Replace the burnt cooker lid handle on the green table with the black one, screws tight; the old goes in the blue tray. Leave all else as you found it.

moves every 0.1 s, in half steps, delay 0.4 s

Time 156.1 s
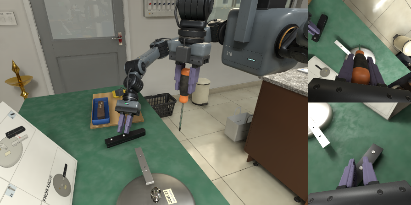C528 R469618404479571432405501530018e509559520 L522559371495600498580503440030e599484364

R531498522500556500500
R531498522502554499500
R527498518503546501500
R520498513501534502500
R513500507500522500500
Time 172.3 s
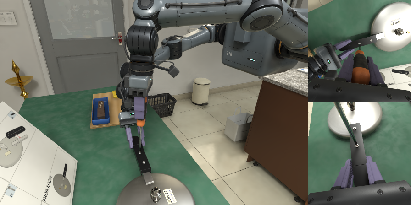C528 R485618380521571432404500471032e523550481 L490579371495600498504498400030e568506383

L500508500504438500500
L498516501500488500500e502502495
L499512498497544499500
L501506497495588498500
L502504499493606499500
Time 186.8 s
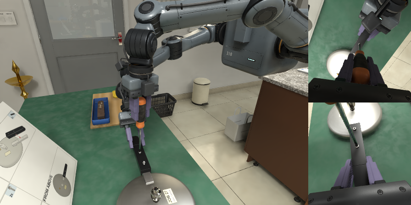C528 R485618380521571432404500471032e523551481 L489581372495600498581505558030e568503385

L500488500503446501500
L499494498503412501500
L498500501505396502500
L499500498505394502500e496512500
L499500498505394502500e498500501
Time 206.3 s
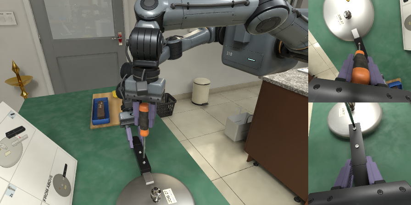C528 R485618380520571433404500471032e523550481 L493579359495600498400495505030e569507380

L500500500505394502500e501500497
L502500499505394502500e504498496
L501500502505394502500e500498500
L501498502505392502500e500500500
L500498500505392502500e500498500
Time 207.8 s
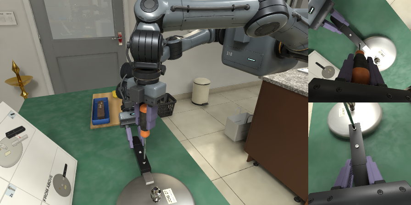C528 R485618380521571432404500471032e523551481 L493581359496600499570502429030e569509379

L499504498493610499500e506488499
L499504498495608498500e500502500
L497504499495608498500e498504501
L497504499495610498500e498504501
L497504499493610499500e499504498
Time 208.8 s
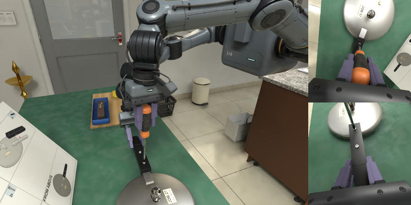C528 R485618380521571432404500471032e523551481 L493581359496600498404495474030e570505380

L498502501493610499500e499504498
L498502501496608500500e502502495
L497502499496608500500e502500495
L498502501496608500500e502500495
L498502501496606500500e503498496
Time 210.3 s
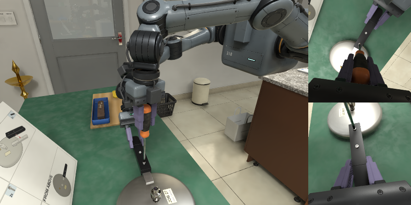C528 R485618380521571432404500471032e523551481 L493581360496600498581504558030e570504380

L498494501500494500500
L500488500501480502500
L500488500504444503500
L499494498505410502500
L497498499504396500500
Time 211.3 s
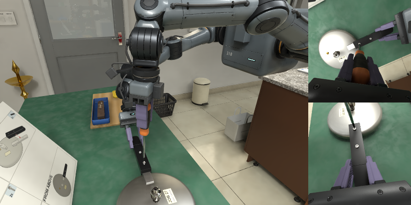C528 R485618380521571432404500471032e523551481 L492579360496600499512502599030e569507380

L499500498505394502500e500500500
L501498497505394502500e502498499
L502498499505394502500e502498499
L502500499505394502500e499502498
L500500500505394502500e499504498
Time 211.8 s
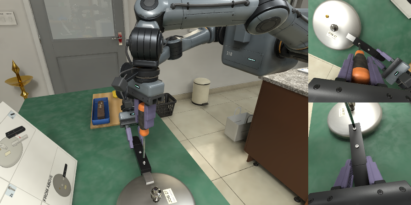C528 R485618380520571432404500471032e523551481 L493579359495600498422497562030e569507380

L500498500505394502500e500498500
L502498499504392500500e503496501
L502498499503392501500e502498499
L500500500504394503500e501500497
L500500500505394502500e502500499
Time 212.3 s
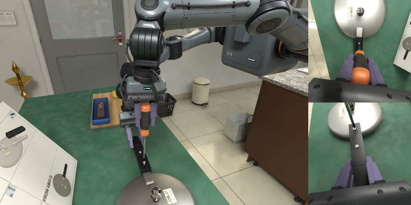C528 R485618380521571432404500471032e523551481 L493579359495600499407495465030e569507379

L500500500505394502500e503496501
L500498500505394502500e502498499
L501500502505392502500e503502496
L498500501505394502500e504500498
L498500501505394502500
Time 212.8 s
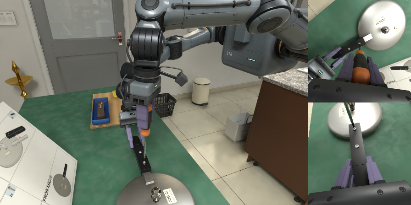C528 R485618380520571433404500471032e523551481 L493579359495600498482497402030e569507379

L500500500504400503500e495510498
L500508500503438501500
L500512500501488502500
L499510498497544499500
L499506498496588497500
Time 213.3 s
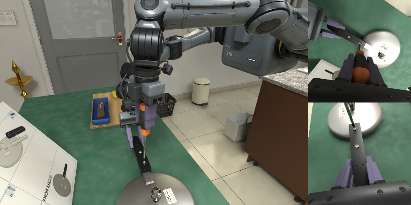C528 R485618380521571433404500471032e523551481 L493580360495600498574502433030e569508379

L499504498495606498500
L499504498495610498500
L499504498495610498500
L499504498493610499500e505492497
L499504498493610499500e501500497
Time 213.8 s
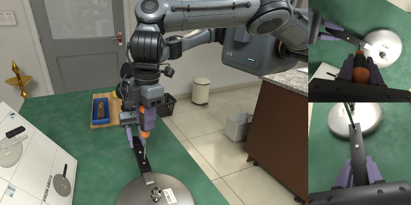C528 R485618380521571432404500471032e523551481 L493581359496600498536500407030e570507378

L499504498495608498500e500502500
L497504499495610498500e498504501
L497504499495610498500
L497504499495610498500e502498499
L497504499493610499500e502506495
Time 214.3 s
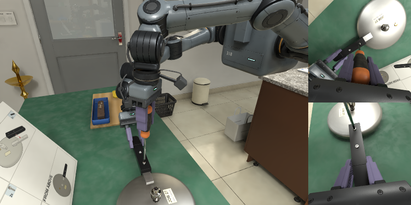C528 R485618380521571432404500471032e523551481 L493581359496600499438496422030e571504379

L497504499496608500500
L497504499496610500500e501500497
L498504501494610501500e499504494
L498502501495608498500e501504497
L497504499496608500500e502502495
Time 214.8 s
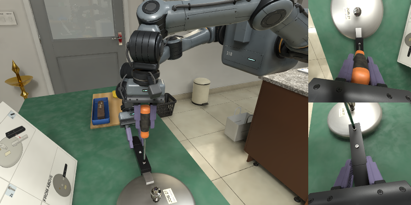C528 R485618380521571432404500471032e523551481 L493581359496600499401496515030e570504380

L498502501496610500500e501498497
L498502501496610500500e502502495
L498502501496608500500e504500494
L500502500496608500500e502498495
L500502500496608500500e500500496
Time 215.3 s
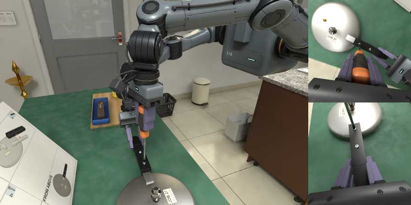C528 R485618380521571432404500471032e523551481 L493581359496600498463500593030e570504380

L500502500495608498500e501500497
L500502500495600498500
L500502500497562499500e502498499
L499502498500520500500
hold
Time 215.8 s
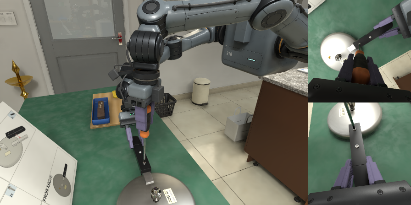C528 R485618380521571432404500471032e523551481 L493581360496600498562504578030e570504379

hold
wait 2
L498494501500492500500
L500488500501480502500
L500488500502446504500
L499494498504410503500
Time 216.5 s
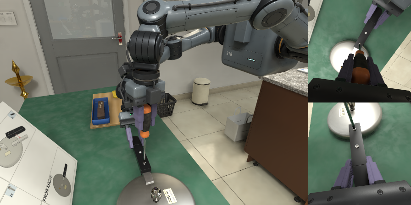C528 R485618380521571432404500471032e523551481 L493581360496600498581504558030e570504379

L497498499505396502500
L497500499505394502500e491512504
L499500498504394500500e500500504
L500500500505394502500e499496503
L499498498505394502500e500502500
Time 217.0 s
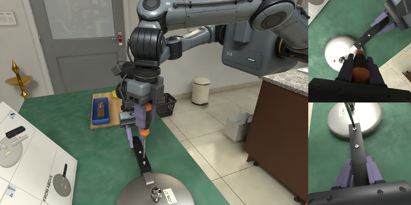C528 R485618380521571432404500471032e523551481 L493579360495600498542504591030e569507379

L501498497505394502500e500502500
L500500500505394502500e500500500
L499500498505394502500e502498499
L501498497504394503500e499500498
L502498499504394503500e498504496
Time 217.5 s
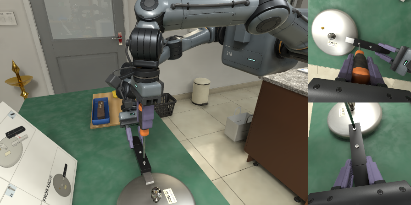C528 R485618380520571432404500471032e523551481 L493579359495600498444499583030e569507380

L502500499505394502500e500498500
L500500500505392502500e501494502
L500498500505394502500e502496499
L500500500505394502500e502500499
L502500499505394502500e502500499
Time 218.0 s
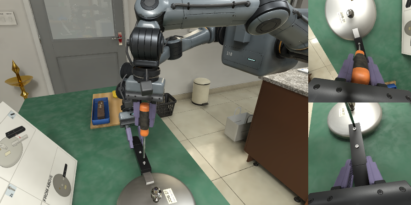C528 R485618380521571432404500471032e523551481 L493579359495600498400495495030e569507379

L500498500505392502500e502498499
L500498500505394502500e503502496
L500500500505394502500e501502497
L500500500505392502500e502498499
L499498503505394502500e502500499
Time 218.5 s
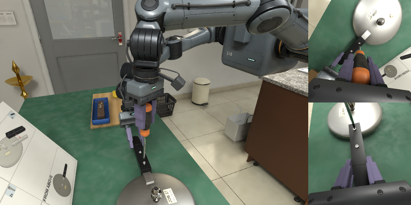C528 R485618380521571432404500471032e523551481 L493579359495600498454496412030e569507379

L501500502505394502500e501502497
L500502500505402502500
L497508499503438501500
L499514498500486500500
L500510500497544499500e507488496
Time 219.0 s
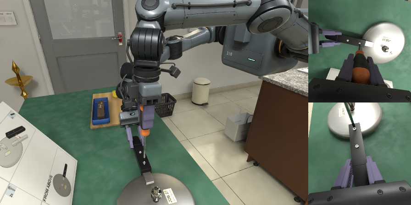C528 R485618380521571432404500471032e523551481 L493579360495600498552501415030e570507378

L499506498496588500500
L499504498495606498500
L499504498495610498500
L499504498493610499500e504488500
L499504498493608499500e502496499
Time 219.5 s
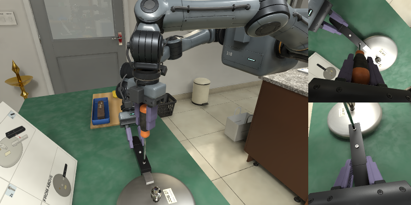C528 R485618380521571433404500471032e523551481 L493581360495600498563502422030e570507378

L497504499495608498500e498502501
L497504499495610498500e498504501
L497504499493610499500e499504498
L497504499496610500500e501502497
L499504498496608500500e500502496
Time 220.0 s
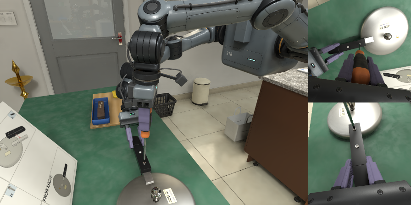C528 R485618380521571432404500471032e523551481 L493581359496600499465497406030e570504379

L497504499493608499500e501502497
L497504499495610498500e500502500
L497504499495610498500e503496501
L498504501496610500500e503498496
L498504501496608500500e502502495
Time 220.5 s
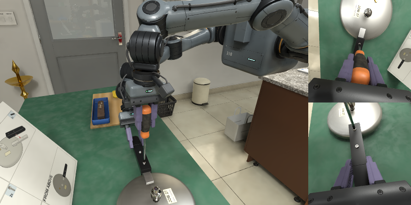C528 R485618380521571432404500471032e523551481 L493581359496600498402495483030e570505379

L498502501496608500500e502502495
L498502501496610500500e502502495
L498502501496608500500e501498497
L498502501496608500500e504500494
L500502500496610500500e503502492
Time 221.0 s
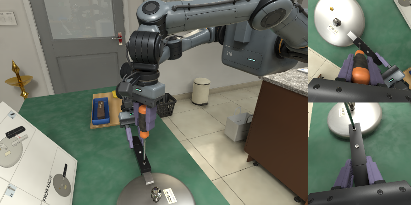C528 R485618380521571432404500471032e523551481 L493581359496600498436499577030e570505380

L500502500496608500500e502498495
L500502500496608500500e502498495
L500502500496600500500e500500496
L500502500497562499500
hold
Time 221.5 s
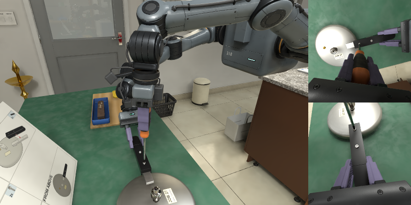C528 R485618380521571432404500471032e523551481 L493581360496600498535503594030e570504379

hold
L497502499500500500500
hold
hold
L500494500501492502500
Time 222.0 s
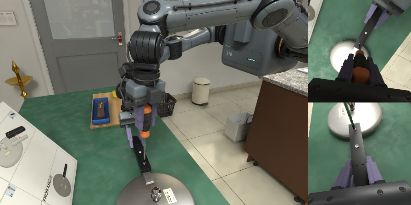C528 R485618380521571432404500471032e523551481 L493581360495600498581505558030e571504379

L500488500501480502500
R499500498 L499488498504446503500
L499494498505410502500
L499498498505396502500
L497500499504394500500e496510504
